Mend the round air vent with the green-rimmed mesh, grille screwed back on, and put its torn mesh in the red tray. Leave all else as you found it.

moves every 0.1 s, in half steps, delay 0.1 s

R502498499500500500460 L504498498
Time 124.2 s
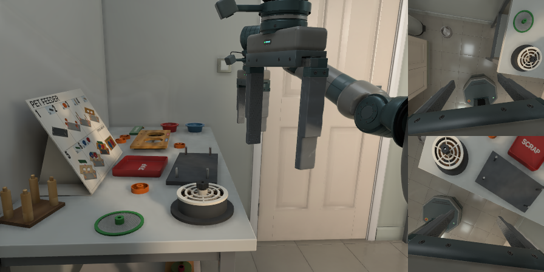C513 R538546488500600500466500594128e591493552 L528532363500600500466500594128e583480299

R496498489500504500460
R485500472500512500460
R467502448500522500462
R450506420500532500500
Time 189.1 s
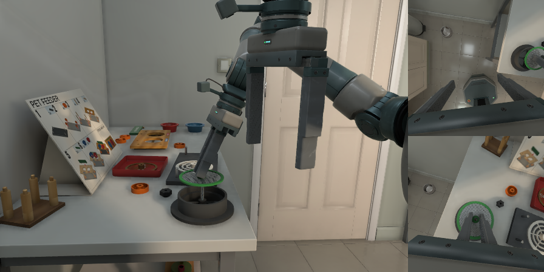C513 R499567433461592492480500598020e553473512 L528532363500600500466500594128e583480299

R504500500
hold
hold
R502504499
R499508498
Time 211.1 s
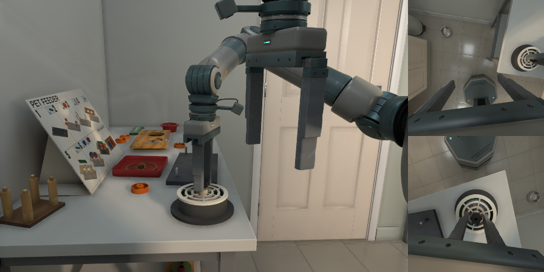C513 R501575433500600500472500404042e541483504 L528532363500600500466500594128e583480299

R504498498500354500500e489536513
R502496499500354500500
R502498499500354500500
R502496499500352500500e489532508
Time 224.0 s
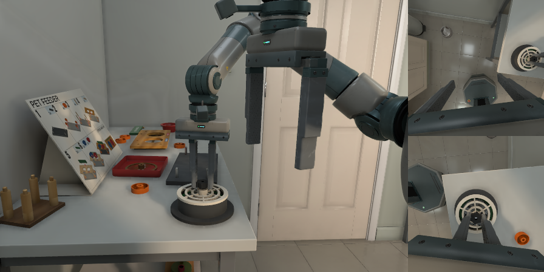C513 R501575433500600500402500518030e546469495 L528532363500600500466500594128e583480299

hold
R504500498500490500512
R504500498500478500500
R504500498500454500500e487524514
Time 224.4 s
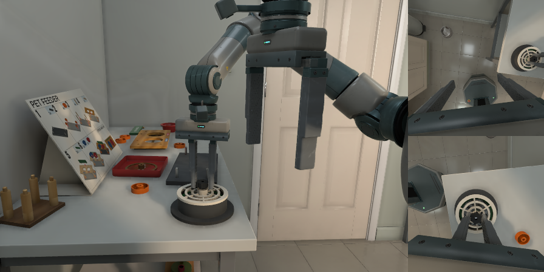C513 R501575433500600500401500517042e546469495 L528532363500600500466500594128e583480299

R502498499500428500500
R502498499500398500500
R502498499500376500500e482544526
R502496499500362500500
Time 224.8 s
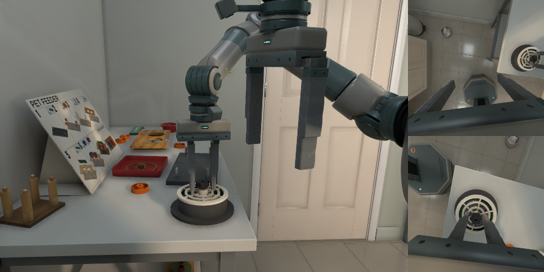C513 R501576433500600500403500475042e544473498 L528532363500600500466500594128e583480299

R502498499500356500500
R502498499500354500500e484542520
R504498498500354500500
R504498498500354500500e486542519
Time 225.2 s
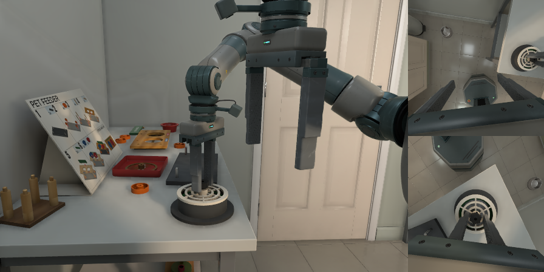C513 R501576433500600500451500413042e542480502 L528532363500600500466500594128e583480299

R502498499500354500500
R502498499500354500500
R503498501500354500500e489536513
R504496498500352500500
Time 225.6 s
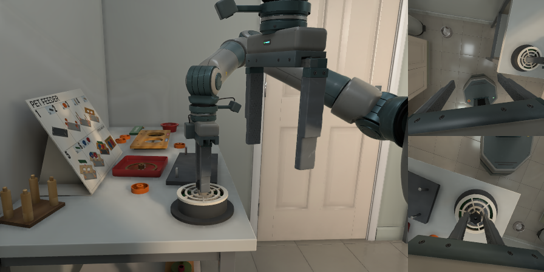C513 R501576433500600500531500405042e540485505 L528532363500600500466500594128e583480299

R503498501500352500500
R502498499500354500500e489532508
R502498499500354500500
R504498498500354500500
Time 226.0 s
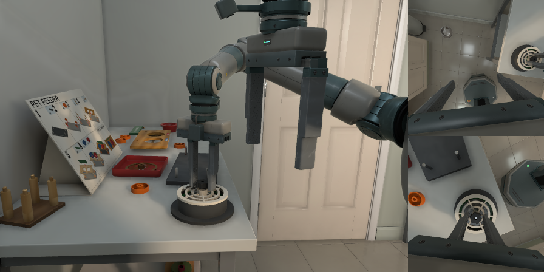C513 R501576433499600500591501459042e539490507 L528532363500600500466500594128e583480299

R502498499500354500500e491526505
R502498499500354500500
R502498499500354500500e490528503
R504498498502354499500
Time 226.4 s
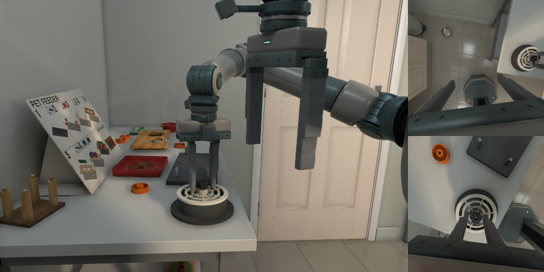C513 R501576433499600500592501540042e538494509 L528532363500600500466500594128e583480299

R504498498502354499500e489528501
R504498498500356500500
R502498499500358500500e496504497
R502498499500366500500e505470488
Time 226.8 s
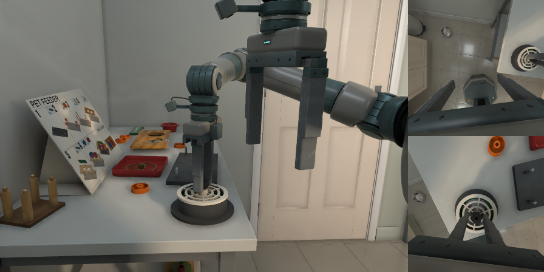C513 R501576433500600500533500594042e537498510 L528532363500600500466500594128e583480299

R502496499500376500500e511444478
R502496499500412500500
Re506470485
R503498501500482500500
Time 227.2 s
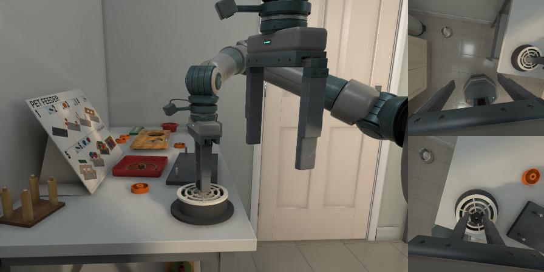C513 R501576433500600499470501596042e538492508 L528532363500600500466500594128e583480299

hold
hold
hold
R504496498501500502460
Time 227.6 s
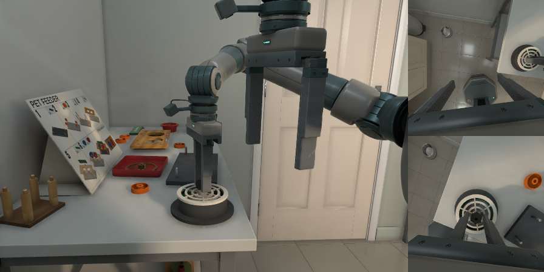C513 R501576433500600499466501594042e539490508 L528532363500600500466500594128e583480299

R504496498501500502460
R503496496500500500490
R503496496500500500490
R503498496500514500490
R503498496500542500500
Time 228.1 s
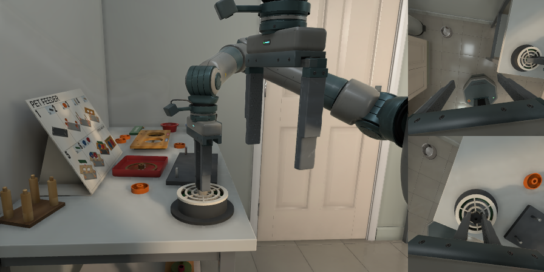C513 R501576433500600500466500594030e539490508 L528532363500600500466500594128e583480299

R503498496500576500500
R503498496500606500500e502482487
R504498498500626500500
R504498498500634500500
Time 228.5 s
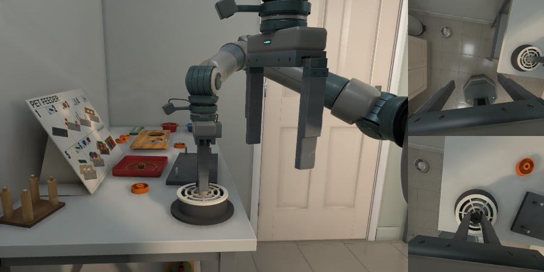C513 R501576433500600500499500600030e540488507 L528532363500600500466500594128e583480299

R504498498500638500500e504474482
R504498498500638500500
R503498496500638500500
R503498496500638500500e504470475
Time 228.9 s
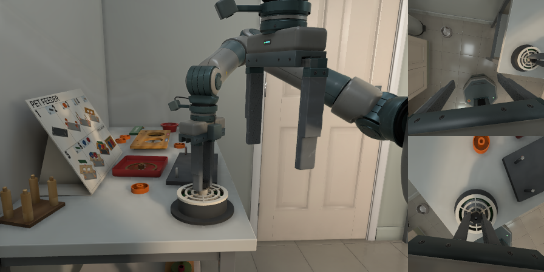C513 R501576433500600500568500573030e541484505 L528532363500600500466500594128e583480299

R504498498500638500500
R504498498500638500500
R504498498500638500500
R504498498500638500500e507464467
